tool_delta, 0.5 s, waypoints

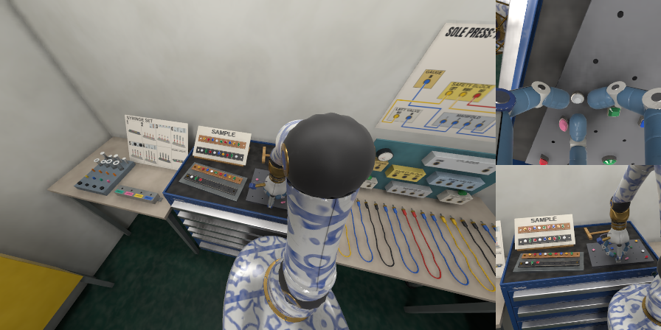R 106 617 366, 1 100 0, 35 0 94, 21, tips 0 -19 133, 17 9 132, -16 9 132. Base. Camera 1605, 0 74 67, 100 0 0

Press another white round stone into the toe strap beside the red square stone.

R500500511500500500498t500503500i498499500m502499501 B500500500
